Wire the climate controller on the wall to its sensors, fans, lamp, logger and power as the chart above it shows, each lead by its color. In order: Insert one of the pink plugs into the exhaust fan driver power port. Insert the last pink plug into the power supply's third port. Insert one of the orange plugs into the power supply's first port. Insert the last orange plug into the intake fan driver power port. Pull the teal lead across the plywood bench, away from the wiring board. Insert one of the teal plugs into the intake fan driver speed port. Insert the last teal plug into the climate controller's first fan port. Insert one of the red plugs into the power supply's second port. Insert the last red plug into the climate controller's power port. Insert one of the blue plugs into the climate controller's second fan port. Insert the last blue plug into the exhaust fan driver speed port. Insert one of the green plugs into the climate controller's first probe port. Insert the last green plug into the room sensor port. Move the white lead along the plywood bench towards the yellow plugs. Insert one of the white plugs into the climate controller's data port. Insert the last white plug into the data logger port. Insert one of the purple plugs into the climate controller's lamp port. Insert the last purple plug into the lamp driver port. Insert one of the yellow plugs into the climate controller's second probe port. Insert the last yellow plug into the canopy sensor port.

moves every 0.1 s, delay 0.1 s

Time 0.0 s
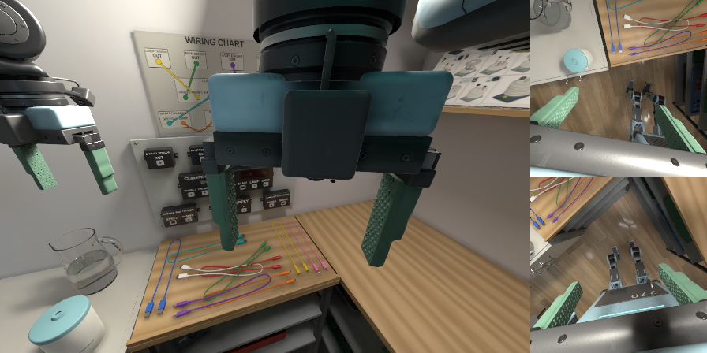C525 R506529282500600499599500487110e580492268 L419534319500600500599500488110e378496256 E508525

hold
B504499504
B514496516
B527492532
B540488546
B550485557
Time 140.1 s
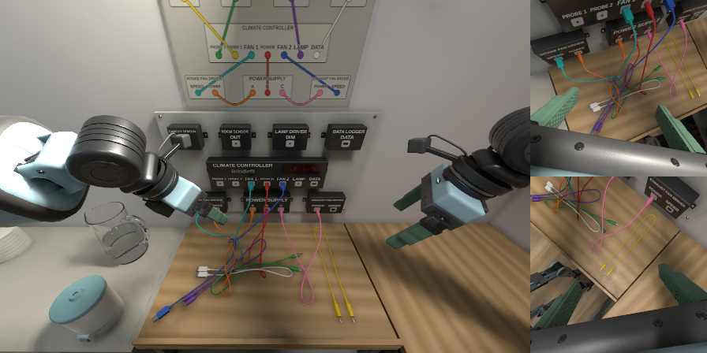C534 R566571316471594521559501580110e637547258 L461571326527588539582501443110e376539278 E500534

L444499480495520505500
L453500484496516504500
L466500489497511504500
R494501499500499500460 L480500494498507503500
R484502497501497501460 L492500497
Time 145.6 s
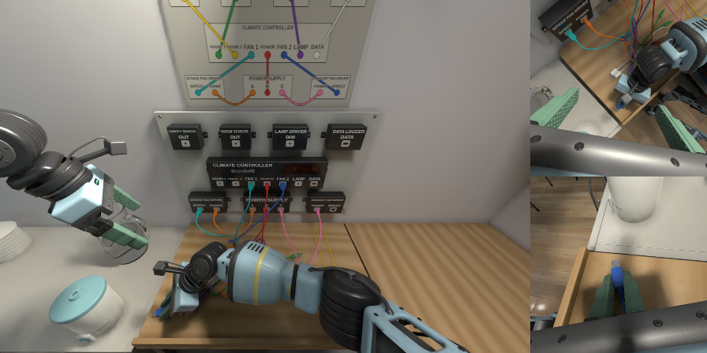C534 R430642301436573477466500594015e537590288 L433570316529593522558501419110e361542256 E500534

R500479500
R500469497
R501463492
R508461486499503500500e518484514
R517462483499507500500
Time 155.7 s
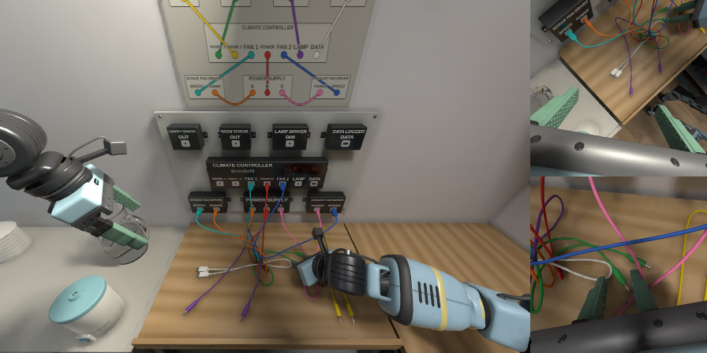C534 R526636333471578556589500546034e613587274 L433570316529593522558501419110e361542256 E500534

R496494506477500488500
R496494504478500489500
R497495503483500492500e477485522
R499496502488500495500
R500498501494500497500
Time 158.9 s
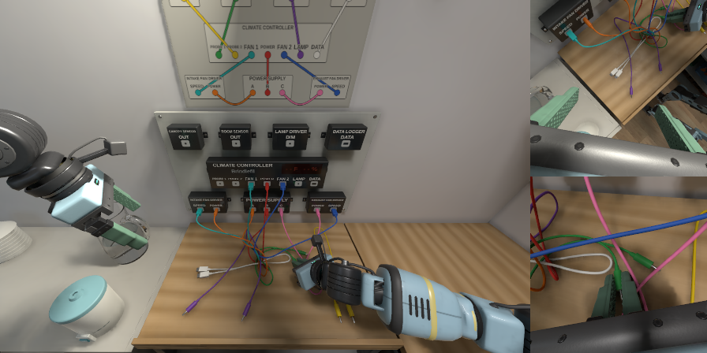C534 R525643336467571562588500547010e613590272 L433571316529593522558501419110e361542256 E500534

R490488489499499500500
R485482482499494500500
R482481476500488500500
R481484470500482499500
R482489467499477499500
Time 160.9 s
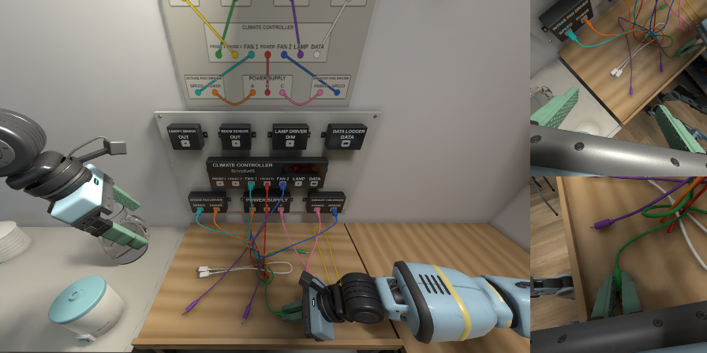C534 R512642299433574509514500599010e619574276 L433570316529593522558501419110e361542256 E500534

hold
hold
hold
hold
R500494499
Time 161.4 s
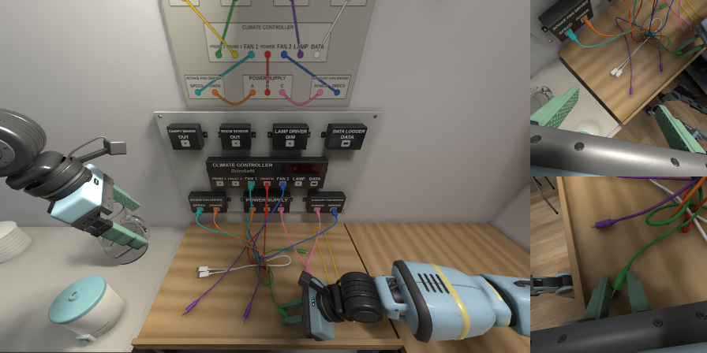C534 R512642299434575509513500599023e618573277 L433570316529593522558501419110e361542256 E500534

R500486499
R500478500
R500473501
R500469500
R500467500
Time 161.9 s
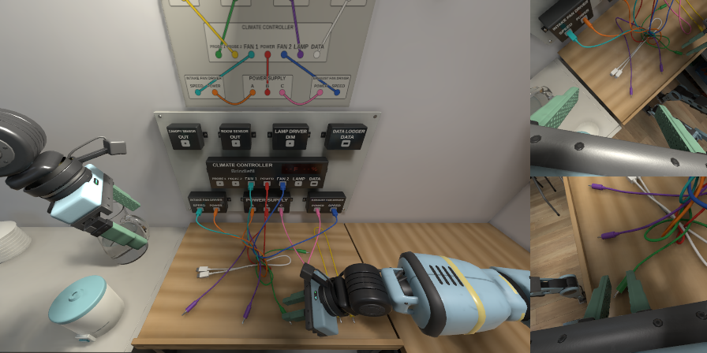C534 R512632299434575509514500599023e620569277 L433570316529593522558501419110e361542256 E500534

R500470500e504482502
R500476499e503484502
R500486499
R500495500
hold
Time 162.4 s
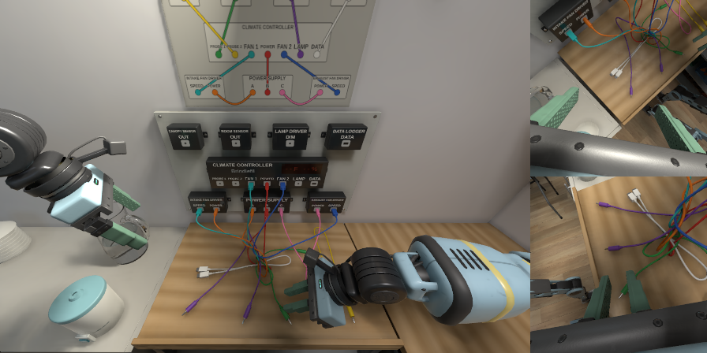C534 R512620299434575509514500599023e622562277 L433570316529593522558501419110e361542256 E500534

hold
R500490500 L510505496500506499460
R500479500500500500540 L521511491500512499460
R504471501500501499540 L535519485500519499460
R510467503499503498540 L546524481501525499460e513505523
R521465507499506496540 L552527477501528498460e516506527
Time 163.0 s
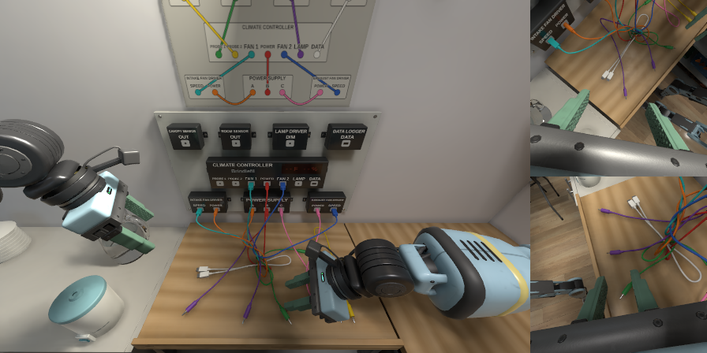C534 R513612299435575509514500599042e623558277 L441575312533593516544500410074e362543260 E500534

R531465510499508494540 L554528476501529498466
R541467512498510493540 L554529475500530498500
R546467514497512492500 L554528475500531497500
R549468515497513491500 L554529475499531497500e537517538
R549468515497513491500 L553529476500530498500e543517538
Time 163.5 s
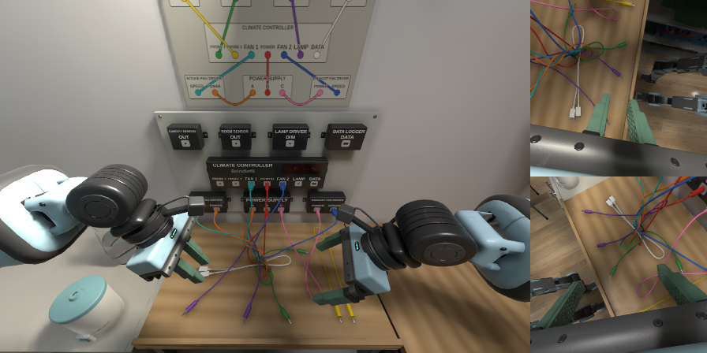C534 R530594305445582517530501595110e632546267 L470590300540591496490500400026e375550278 E500534

R549468515496513491500 L553528476500530498500e549519536
R549469514495513491500 L553528475499530498500e553521532
R547470514495512492500 L552530477499529498500e558522528
R542474512496511493500 L549532481499528498500e559523522
R532480509497509494500 L542536494499525498500e553524514
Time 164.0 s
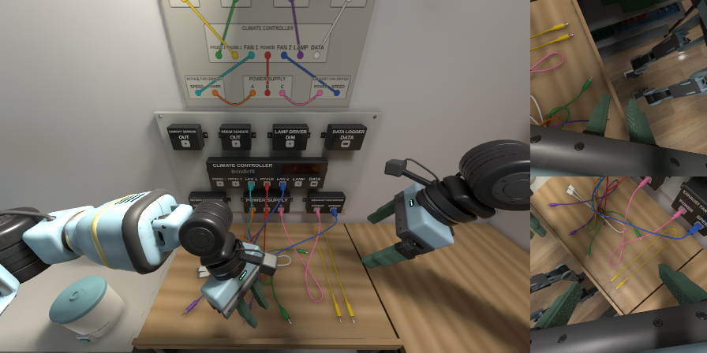C534 R556577313463591521552501586110e638539256 L498606287535590473438500421026e402560296 E500534

R520485506498506496500 L533538509499519498500e545522507
R509494504 L520539523500511499500
R503499502499501499500 L509536531500505500500
L502528529500502500500
L500519522
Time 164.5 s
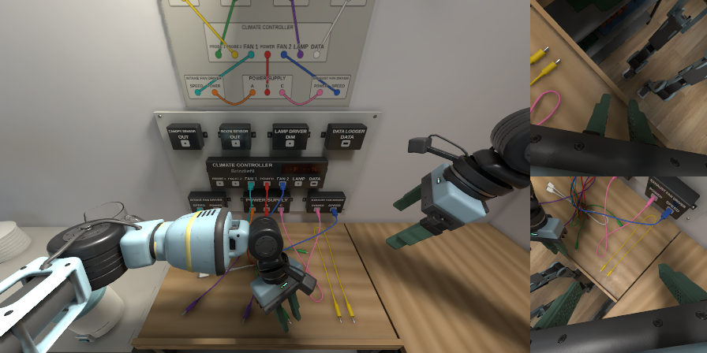C534 R566570315471593521559501580110e638537254 L514625292526588461417500444026e424571300 E500534

L499509512501499500500
hold
L499500501
hold
L500501501500500500497
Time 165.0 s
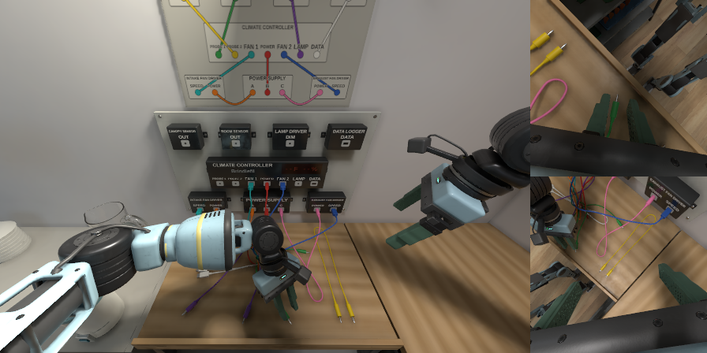C534 R566570316471593521560500580110e638537254 L514630298526589461417500444026e425574299 E500534

L498510503499500499500
L497519505498500498500
L496521505
L498519504499500499500
L498517503
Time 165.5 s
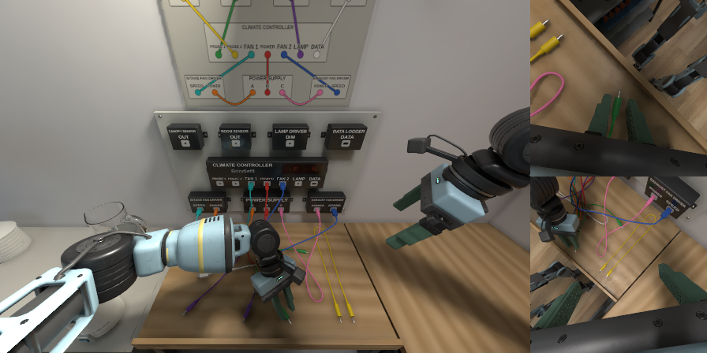C534 R566570316471594521559501580110e638537254 L513637300527587460417500444023e425577298 E500534

L498515502e502503499
L499508501e502500500
R500500500
hold
hold
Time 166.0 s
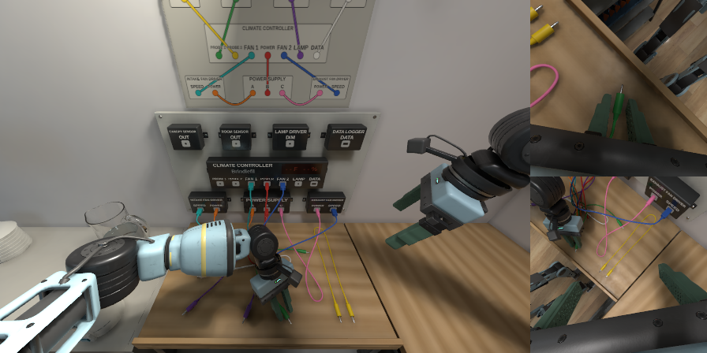C534 R566571316471593521559500580110e638537254 L512642301528587459417500444023e426579298 E500534

L500503501
L500501501501500500477
hold
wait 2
L500499501
L500490500500500500500
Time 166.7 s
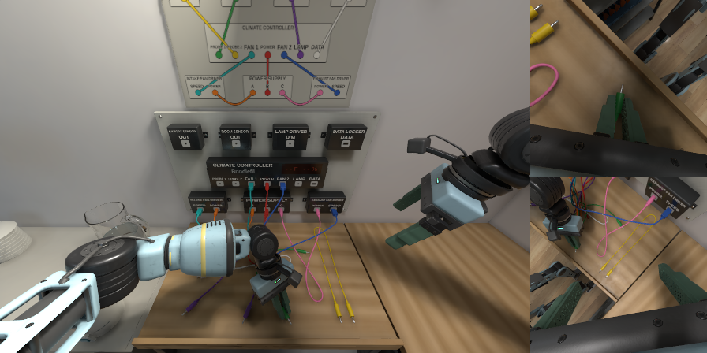C534 R566571316471593521560500580110e638537254 L512642301528587459417500445011e426579297 E500534

L500478500
L501468498
L503462495
L506457490500496500500e496478507
L507456487500490500500e493477506
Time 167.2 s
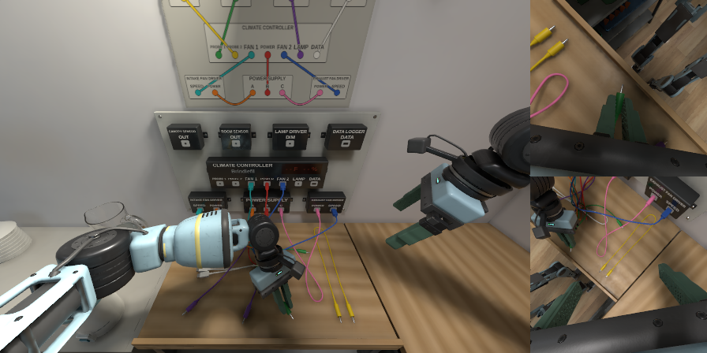C534 R566570316471593521559500580110e638537254 L513629300528587460417501444011e424574299 E500534

L500459497499481500500e482479502
L491463510499473500500
L485466518499469500500
L484467519500469500500
L484468519500469500500
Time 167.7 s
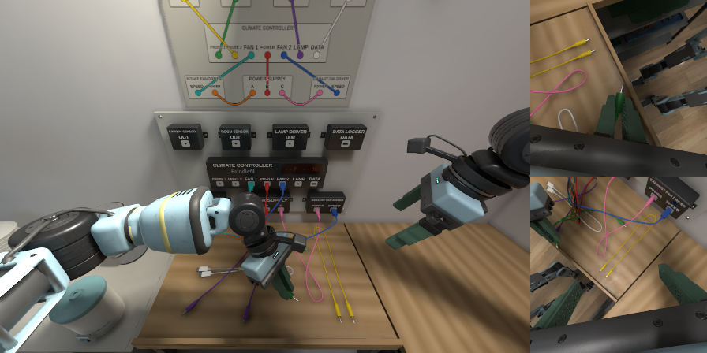C534 R566571316471593521559501580110e638537254 L511608301540587473444500417011e413563300 E500534

L483470520499468500500
L482472521499468500500e477478493
L481474521499469501500
L482477520500469501500
L482480520500468500500
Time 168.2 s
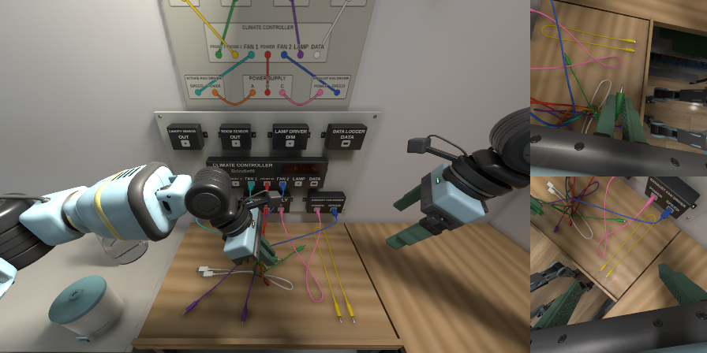C534 R566570316471593521559501580110e638537254 L501592312548587500499500400011e400552296 E500534

L481484520500468500500
L480486521499469501500
L479489521499469501500e494486496
L479492521500468500500e494487496
L479495520500468500500
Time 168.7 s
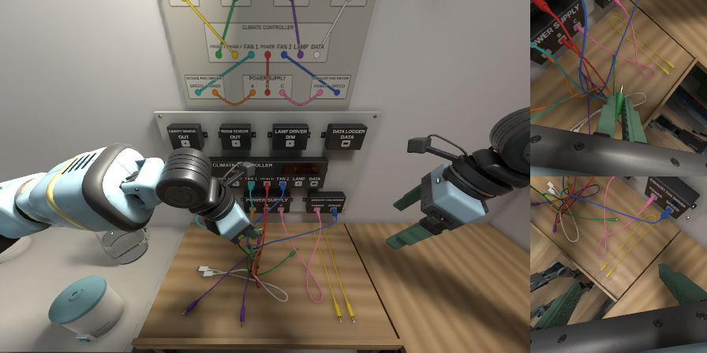C534 R566570316471593521560501580110e638537254 L491584323540588526555500416011e394544293 E500534

L479497519499468501500
L478498520499468501500
L478499520499468500500
L475501524500469500500e504495502
L472501529500471500500e505495502
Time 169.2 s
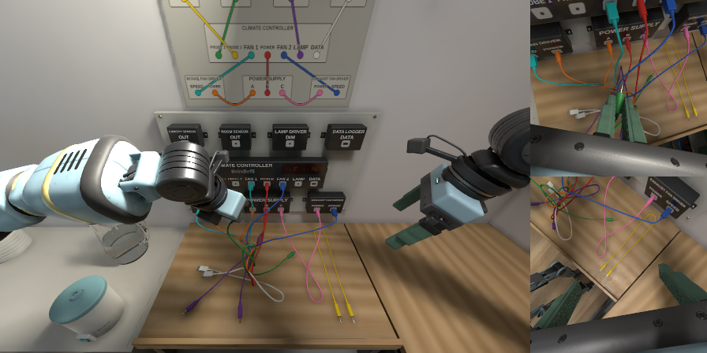C534 R566571316471593521560501580110e638537254 L479582334518588544592500462011e394541293 E500534

L472502534500477500500e502499501
L475503536500484500500e502501501
L480504531500491501500
L487502523
L493501512
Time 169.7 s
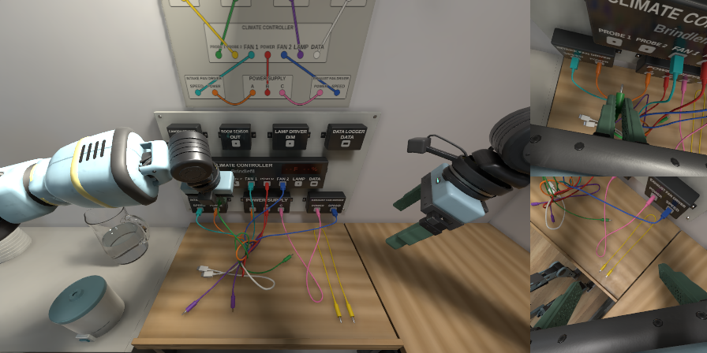C534 R566570316471593521560500580110e638537254 L466583351501588547600500499011e395541293 E500534

hold
hold
hold
hold
hold
